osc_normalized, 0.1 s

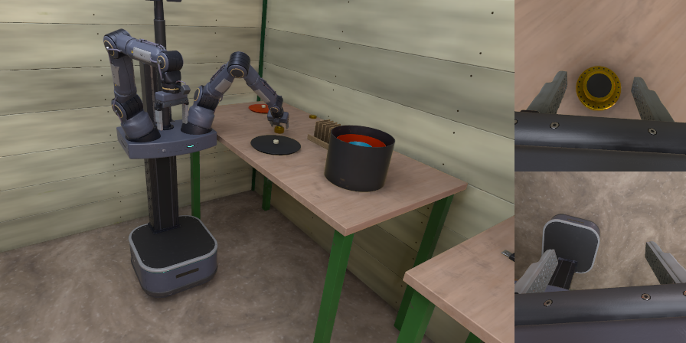R 521 -139 245, -1 0 -100, 34 -94 0, 105. L 197 590 42, -45 51 -73, 75 67 0, 76. Base. Camera 1741 -544 681, -75 49 -44, 52 85 6

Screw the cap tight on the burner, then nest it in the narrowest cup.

[0.000, -0.004, 0.000, 0.000, 0.000, 0.000, -0.91, -0.029, 0.070, 0.097, 0.000, -0.001, -0.015, -0.39, 0.000, 0.000, 0.000]
